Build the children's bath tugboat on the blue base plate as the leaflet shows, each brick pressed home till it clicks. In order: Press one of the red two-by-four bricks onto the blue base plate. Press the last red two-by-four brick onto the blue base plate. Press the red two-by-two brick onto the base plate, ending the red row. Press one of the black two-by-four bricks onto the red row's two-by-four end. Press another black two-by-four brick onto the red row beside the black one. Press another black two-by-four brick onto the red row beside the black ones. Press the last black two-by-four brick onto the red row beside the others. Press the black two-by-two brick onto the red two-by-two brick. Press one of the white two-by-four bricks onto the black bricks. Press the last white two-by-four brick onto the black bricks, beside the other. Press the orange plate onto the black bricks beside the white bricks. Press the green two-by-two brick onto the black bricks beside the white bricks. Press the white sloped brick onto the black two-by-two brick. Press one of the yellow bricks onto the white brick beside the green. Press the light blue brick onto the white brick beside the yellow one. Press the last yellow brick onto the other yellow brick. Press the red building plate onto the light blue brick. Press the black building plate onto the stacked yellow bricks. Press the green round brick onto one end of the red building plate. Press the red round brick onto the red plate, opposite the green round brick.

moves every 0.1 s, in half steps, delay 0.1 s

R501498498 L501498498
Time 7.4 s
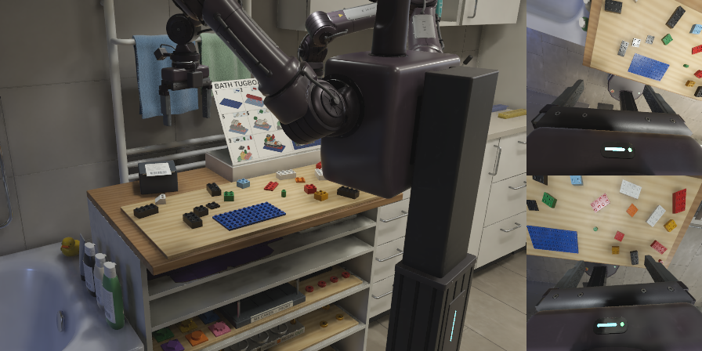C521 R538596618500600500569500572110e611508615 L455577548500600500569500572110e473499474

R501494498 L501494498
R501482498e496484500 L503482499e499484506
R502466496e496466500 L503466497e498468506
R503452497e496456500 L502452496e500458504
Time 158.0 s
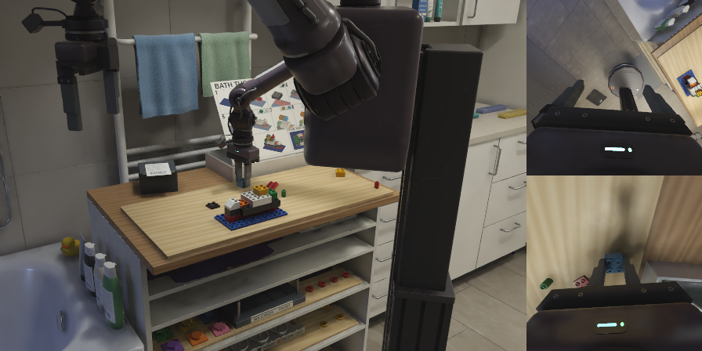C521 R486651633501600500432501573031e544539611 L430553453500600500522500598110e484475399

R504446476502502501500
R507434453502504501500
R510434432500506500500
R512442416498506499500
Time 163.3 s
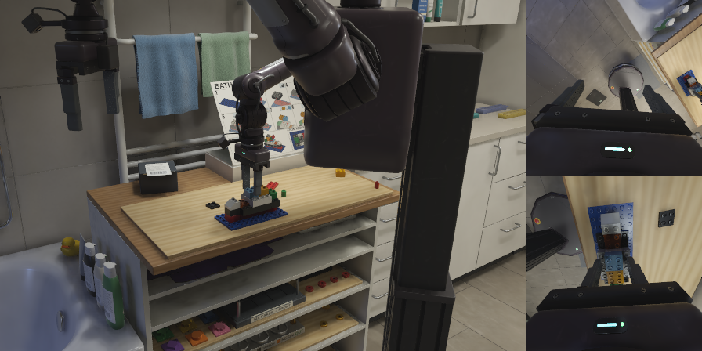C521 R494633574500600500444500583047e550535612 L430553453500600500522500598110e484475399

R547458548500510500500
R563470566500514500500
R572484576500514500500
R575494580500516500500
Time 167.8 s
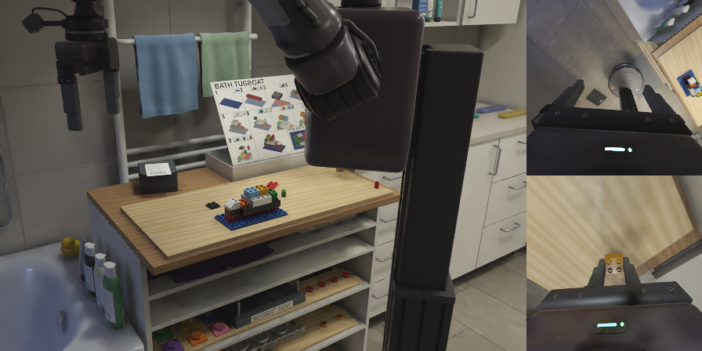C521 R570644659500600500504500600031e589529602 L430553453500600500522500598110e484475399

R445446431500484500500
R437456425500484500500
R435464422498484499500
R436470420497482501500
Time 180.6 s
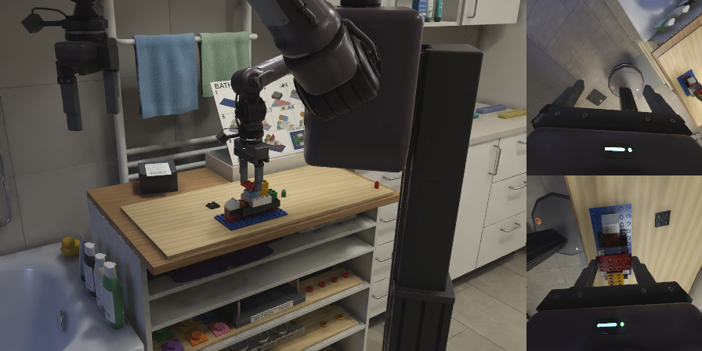C521 R494631574500600500444500583063e550534612 L430553453500600500522500598110e484475399

R504502495
R501500498
R500498500
R501498498
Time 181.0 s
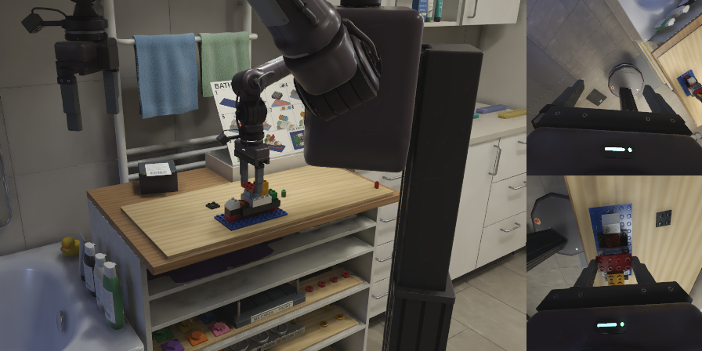C521 R494631574500600500444500583063e550535612 L430553453500600500522500598110e484475399

R501498494
R500498496
R498500499
R499504502
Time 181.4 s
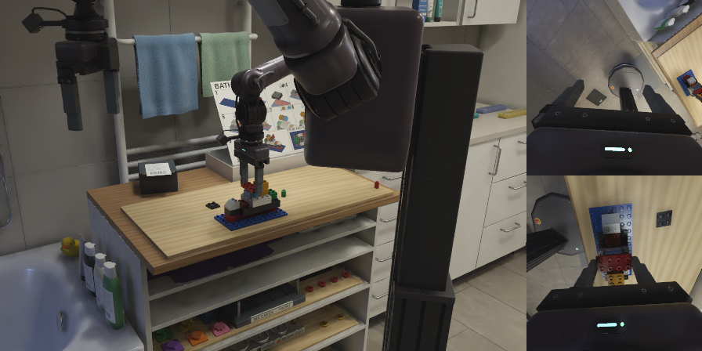C521 R494631574500600500444500583063e550535612 L430553453500600500522500598110e484475399

R502510501
R502516501
R504518502
R504508502
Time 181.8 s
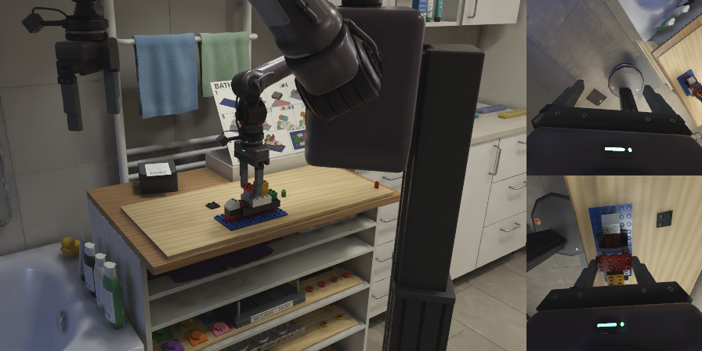C521 R494632574500600500444500583063e550535612 L430553453500600500522500598110e484475399

R504500502
R504498502
hold
hold
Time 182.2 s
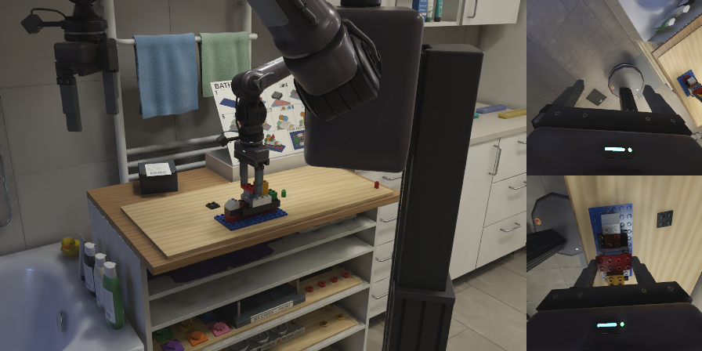C521 R494632574500600500444500583063e550535612 L430554453500600500522500598110e484475399

hold
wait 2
R503498499500500500510
hold
hold
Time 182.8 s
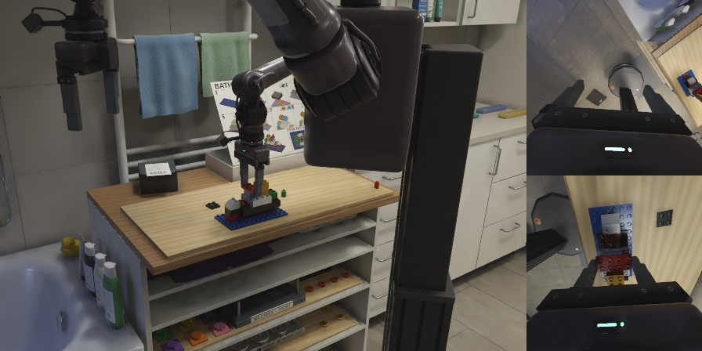C521 R494632574500600500444500583063e551535612 L430553453500600500522500598110e484475399

hold
hold
hold
R501490498
R501474498
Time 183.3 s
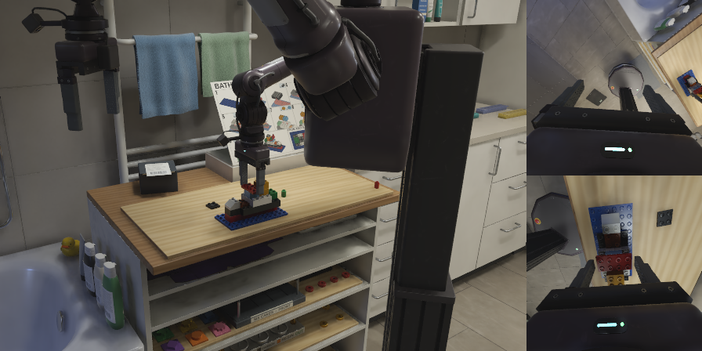C521 R494632574500600500444500583073e551535612 L430553453500600500522500598110e484475399

R487462505
R461458520500498500500
R436468533500496500500
R418486543500494500500
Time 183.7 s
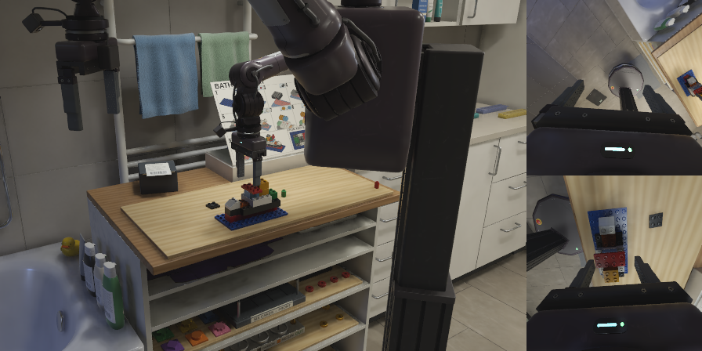C521 R490625576500600500444500583073e550534612 L430553453500600500522500598110e484475399

R415510546500494500500
R418532543502494501500e433510489
R433552534502494501500e436516486
R454570526502494501500e444520484
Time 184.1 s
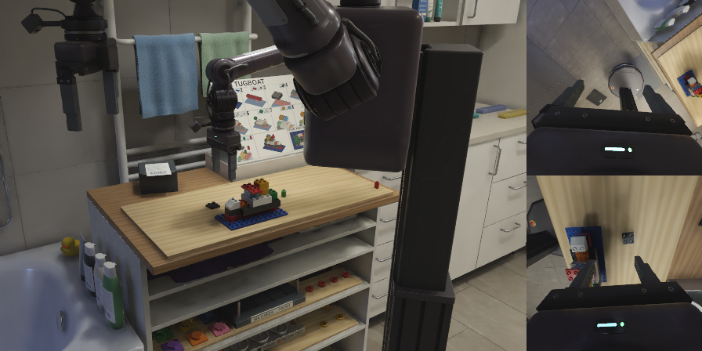C521 R472627586500600500440501580073e537535610 L430553453500600500522500598110e484475399

R476570516502494501500
R491552507
R500532500
hold
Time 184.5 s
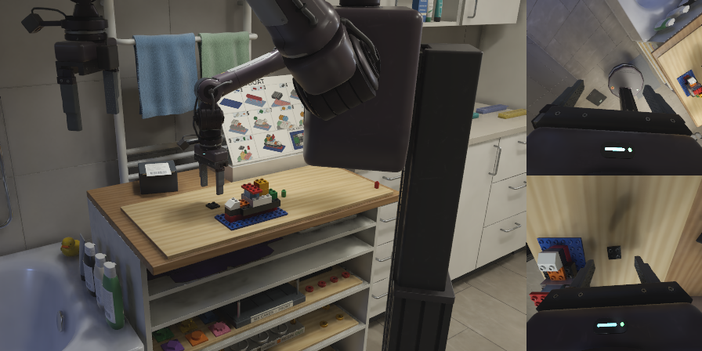C521 R464641591501600500437500578073e529539608 L430553453500600500522500598110e484475399

hold
hold
hold
R503516499500500500473
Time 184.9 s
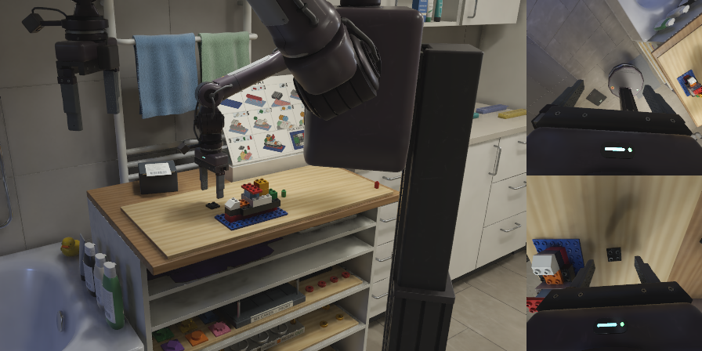C521 R464643590500600500437500578073e528540608 L430553453500600500522500598110e484475399

R503534499
R503540499
R501534498
R503520497
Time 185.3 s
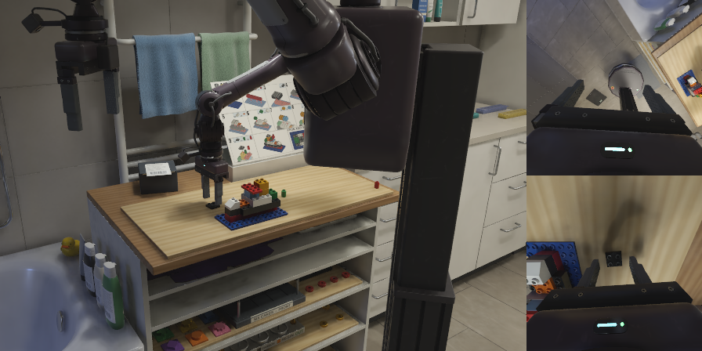C521 R465650591501600500437500578048e527543607 L430553453500600500522500598110e484475399

hold
hold
hold
R501498498
hold
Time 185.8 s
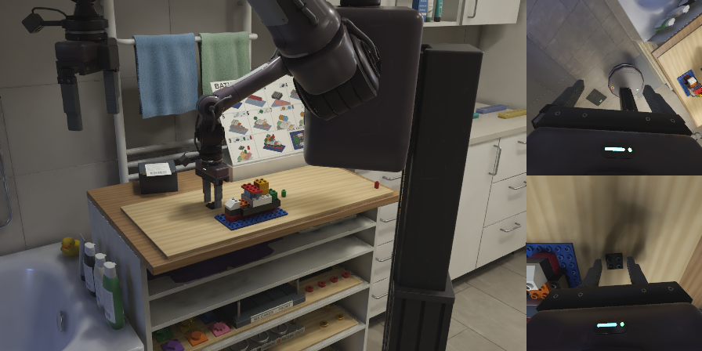C521 R465652591500600500437500578046e526544606 L430553453500600500522500598110e484475399

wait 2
R501498498500500500460
R501498498500500500460
R503498499500500500460
hold
R503498499500500500461
hold
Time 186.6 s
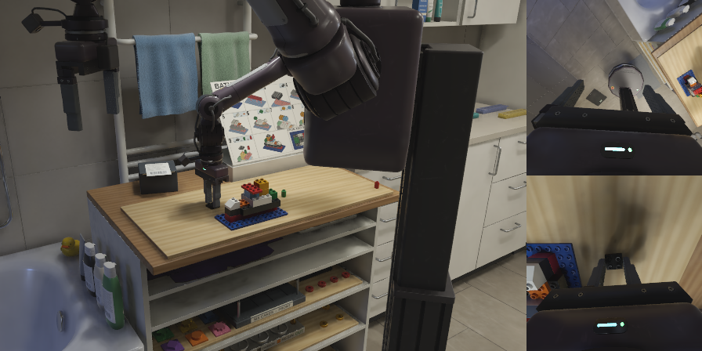C521 R465652591500600500437500578025e526544606 L430553453500600500522500598110e484475399

R501498498
hold
R502490496
R502476496
R506456496
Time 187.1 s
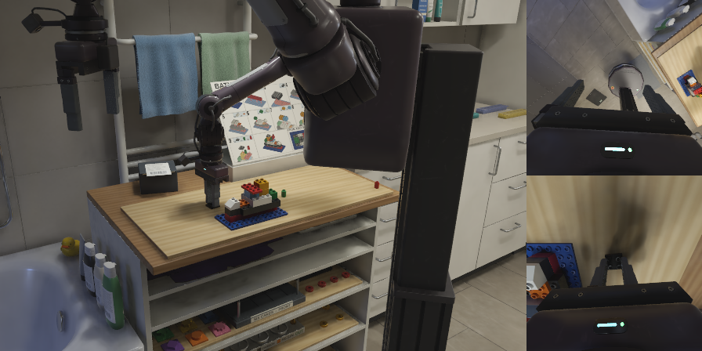C521 R465651591501600500437500578025e526544606 L430553453500600500522500598110e484475399

R515436496500502500500
R526422490
R544420484500504500500
R559426480500506500500
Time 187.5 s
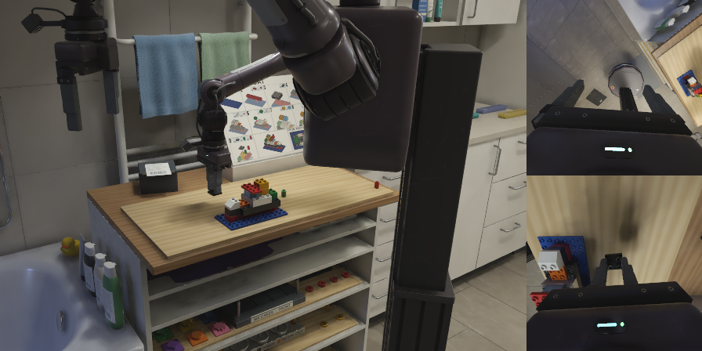C521 R467638589500600500438500578025e532539609 L430553453500600500522500598110e484475399

R569436475500506500500
R575444473498506499500
R580452471499506497500
R581460469501504498500
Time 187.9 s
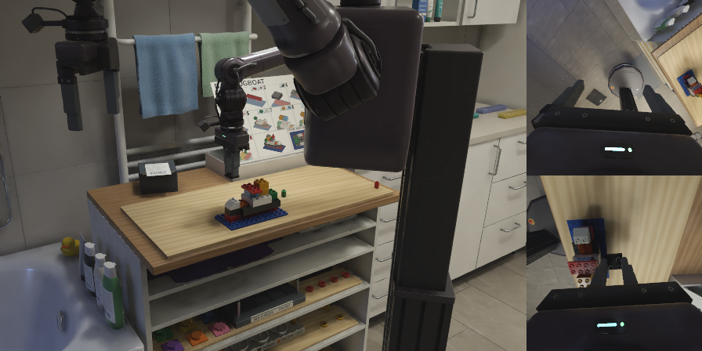C521 R481624585499600500442500581025e547534612 L430553453500600500522500598110e484475399

R578470470500504500500
R565484476
R544500484
R524506491499502497500
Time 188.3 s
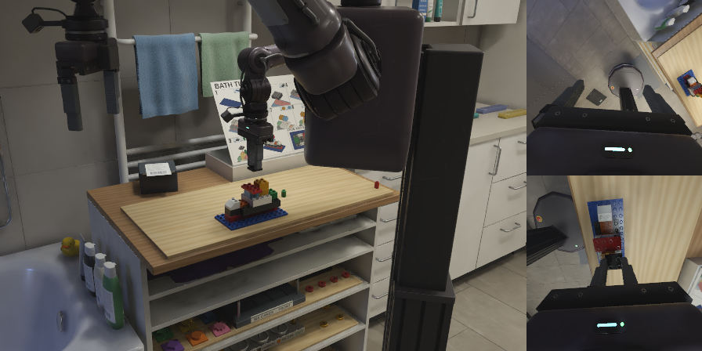C521 R498617579499600500444499583025e561531611 L430553453500600500522500598110e484475399

R509504495
R502500496500500500500
hold
hold
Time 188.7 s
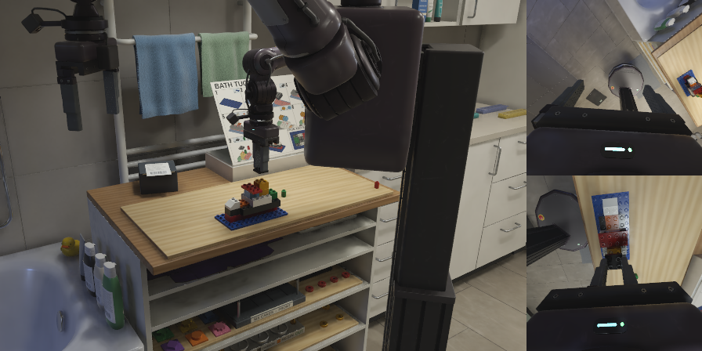C521 R500618578500600500445500583025e562531611 L430553453500600500522500598110e484475399

hold
R504512502
R506526502
R506526502
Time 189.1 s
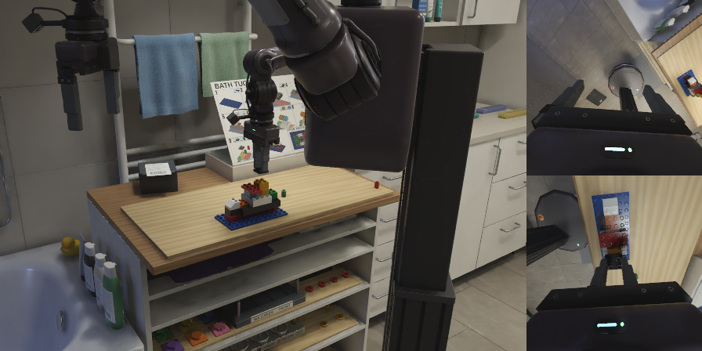C521 R501620578500600500445500583025e563531611 L430553453500600500522500598110e484475399

R503520499
R503514497
R502508496
R502502496
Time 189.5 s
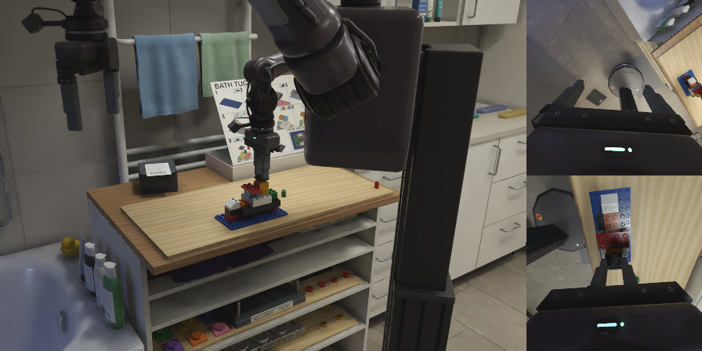C521 R501625579500600500445500583025e562532611 L430553453500600500522500598110e484475399

hold
R501500498
R497500501
R499500497
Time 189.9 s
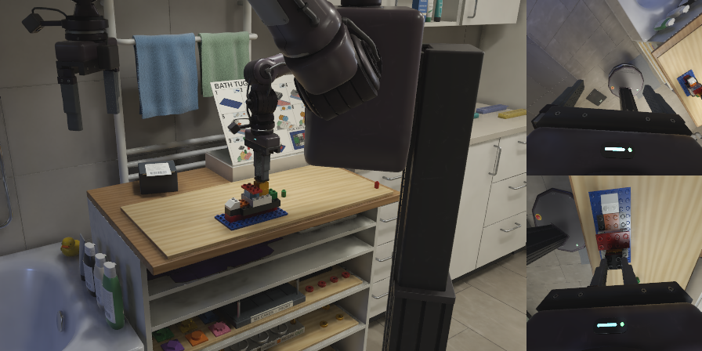C521 R501625578500600500444500583025e562532611 L430553453500600500522500598110e484475399

R501500494
R500498496
R498500499
R500504500
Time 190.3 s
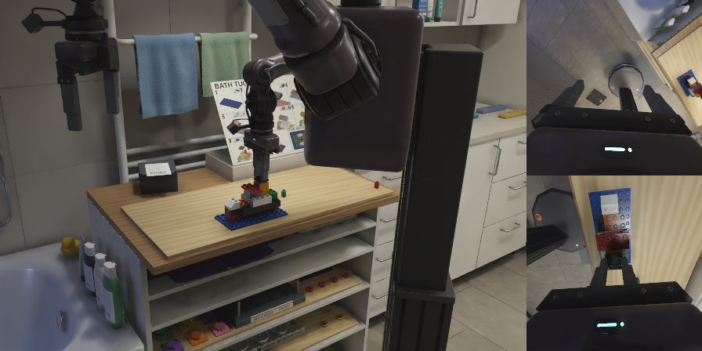C521 R500625578500600500445500583025e561532611 L430553453500600500522500598110e484475399

R503510499
R504516500
R504516500
R504506500
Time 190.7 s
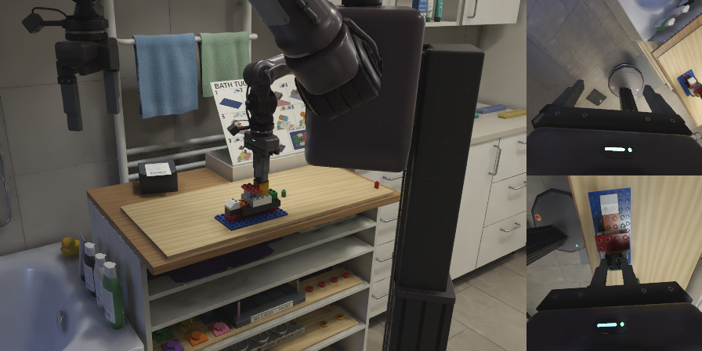C521 R501626578500600500445500583025e561532611 L430553453500600500522500598110e484475399

R504500500
R504498500
hold
hold
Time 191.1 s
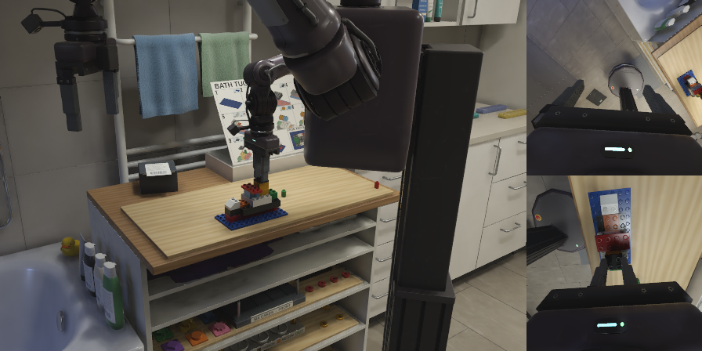C521 R501626578500600500444500583025e562532611 L430553453500600500522500598110e484475399

hold
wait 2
R501498498500500500510
hold
hold
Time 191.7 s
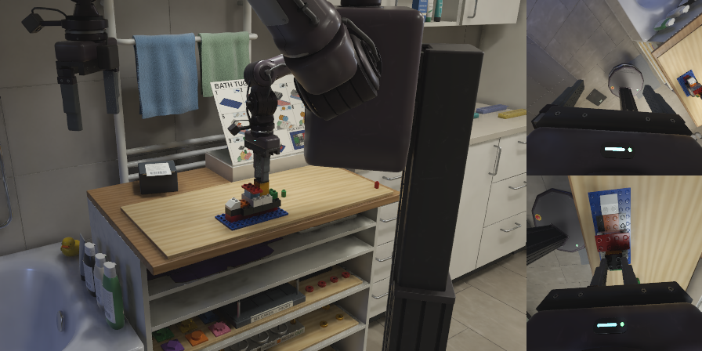C521 R501626578500600500445500583025e562532611 L430553453500600500522500598110e484475399

hold
hold
hold
R503490499
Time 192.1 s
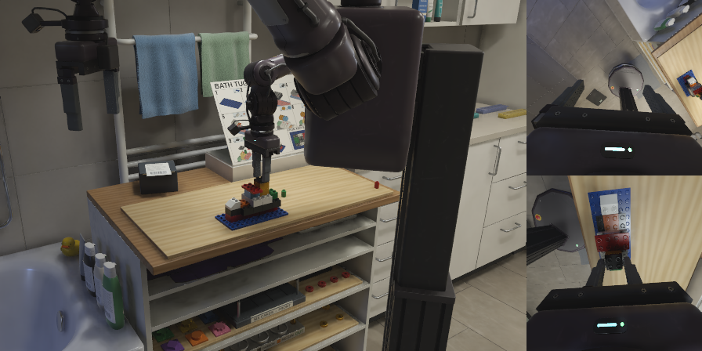C521 R501626579500600500445500583035e562532611 L430553453500600500522500598110e484475399

R503474499
R512468514
R527476544
R540494569e565492485 Le497502503
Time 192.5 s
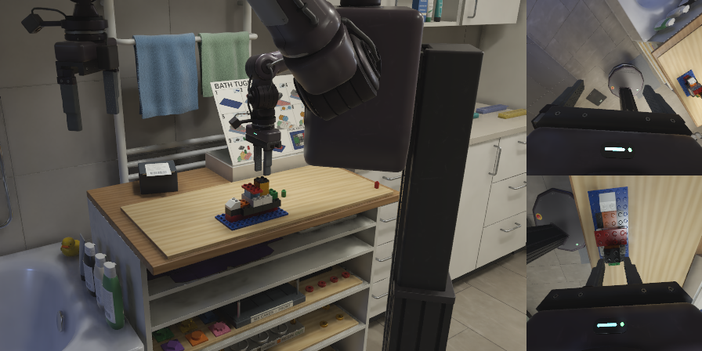C521 R502621581500600500445500583035e565531611 L430553453500600500522500598110e484475399

R550516582e565496480
R549534584e551494483
R549546584e536492487
R540556574
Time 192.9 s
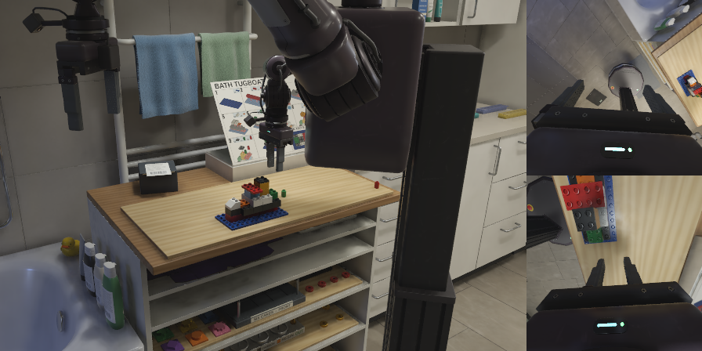C521 R512626599500600499445501583035e579529607 L431553453500600500522500598110e484475399

R534566558
R525562539
R513548521
R506530507
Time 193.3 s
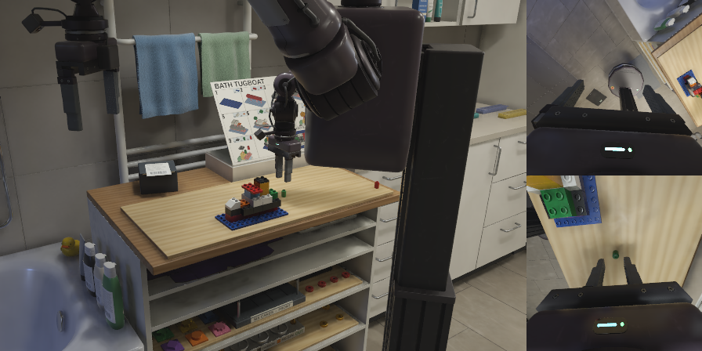C521 R519640611500600499444501583035e580528606 L430553453500600500522500598110e483475399

R503512499
hold
hold
hold
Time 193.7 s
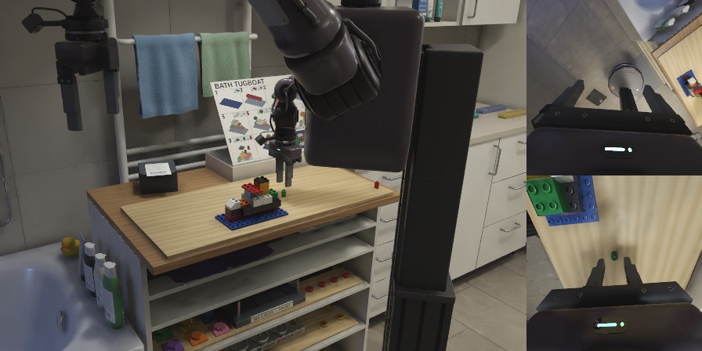C521 R519643612500600500445500583035e578528607 L430553453500600500522500598110e484475399

R501514498500500500495
R501532498
R501538498
R503534499
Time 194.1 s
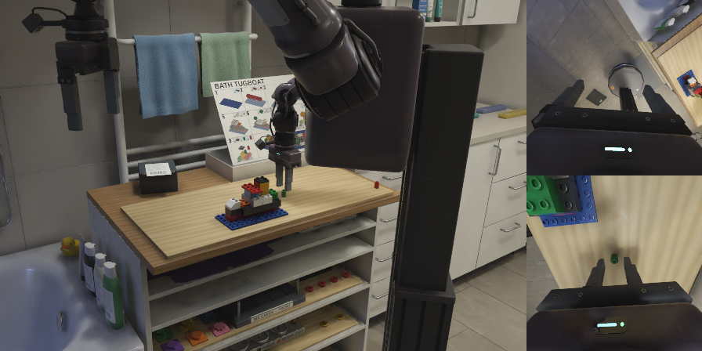C521 R519647612500600499445501583035e576529608 L430553453500600500522500598110e484475399

R503518499502500501500
R503504497
R502498496
hold
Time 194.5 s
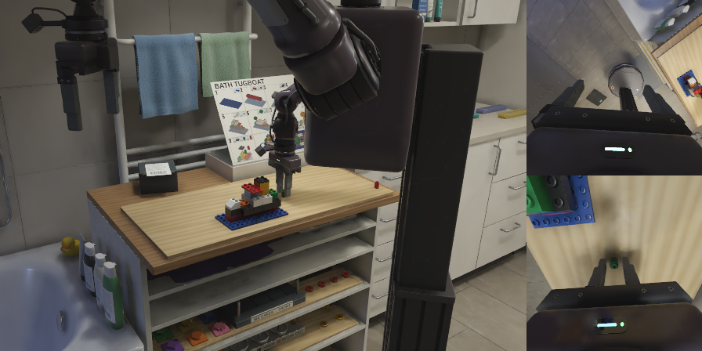C521 R519651612500600500445500583030e573530609 L430553453500600500522500598110e484475399

hold
hold
R501498498500500500470
hold
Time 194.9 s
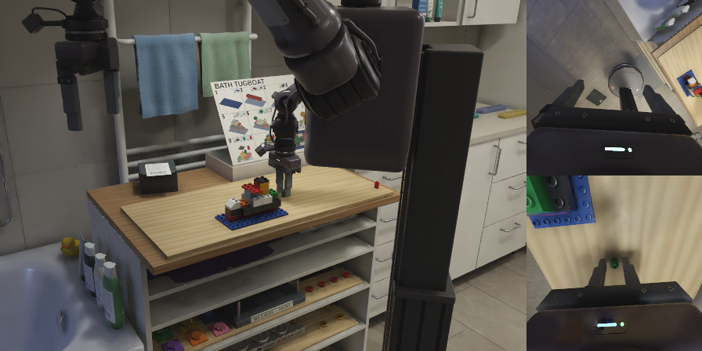C521 R519651612500600500445500583023e573530609 L430553453500600500522500598110e484475399

hold
hold
R501488498
R501472498
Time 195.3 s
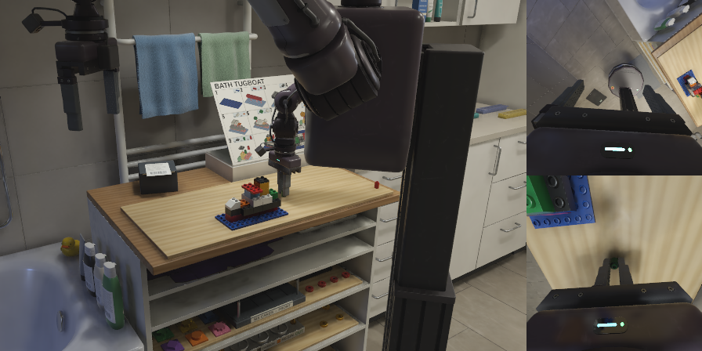C521 R519651612500600500445500583014e573530609 L430553453500600500522500598110e484475399

R499448493
R495424487
R484410476e528500490
R469410461
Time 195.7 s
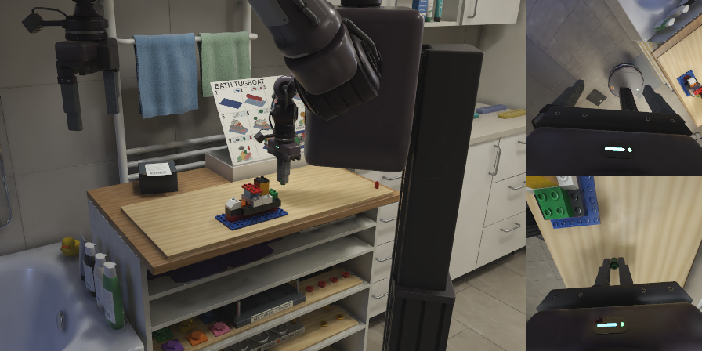C521 R518638610500600500445500583014e579528607 L430553453500600500522500598110e484475399

R455420448
R445436435
R437452425
R434468420
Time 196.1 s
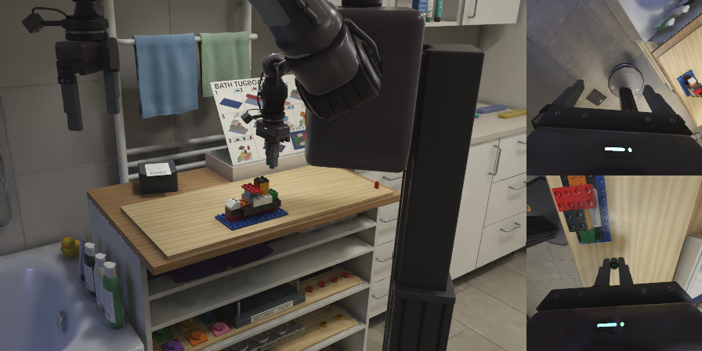C521 R507622598500600500445500583014e578529607 L430553453500600500522500598110e484475399

R434482420
R436492420
R450504435
R468514458
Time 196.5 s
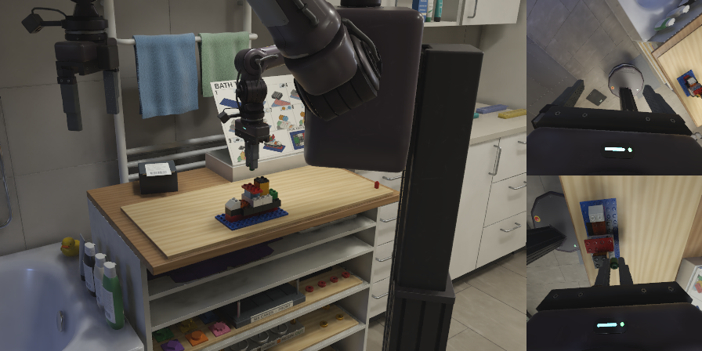C521 R492619582500600500444500583014e559532612 L430553453500600500522500598110e484475399

R483514478
hold
R502500496
hold
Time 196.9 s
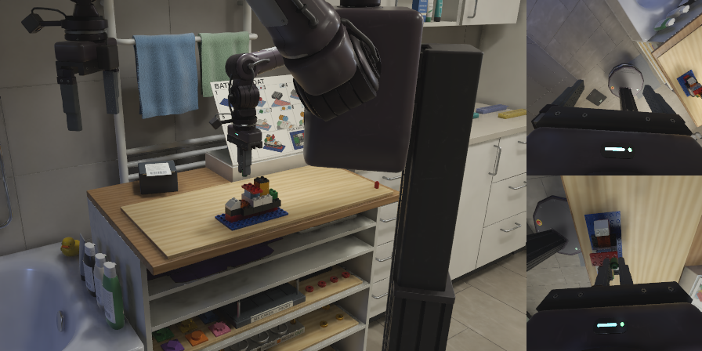C521 R489622578500600500445500583014e550533612 L430553453500600500522500598110e484475399

hold
R502512501
R501524503
R501526503
